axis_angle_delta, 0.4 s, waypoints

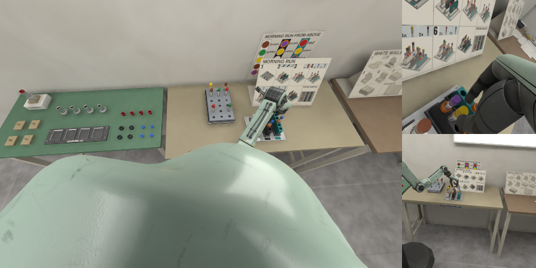R 701 -133 134, 0 0 -100, 80 -60 0, 12, tips 19 34 148, 20 78 150, 8 52 88, -13 49 79. Base. Camera 86 27 853, 39 19 -90, 44 -90 0

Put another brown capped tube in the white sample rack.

position: 1.2 3.1 4.1; rotation: 0.05 0.09 0.99 0.2; gripper: 1.2; thumb: 0.0 0.0 0.0; index: 0.0 0.0 0.0; middle: 0.0 0.0 0.1; ring: 0.0 0.0 0.0
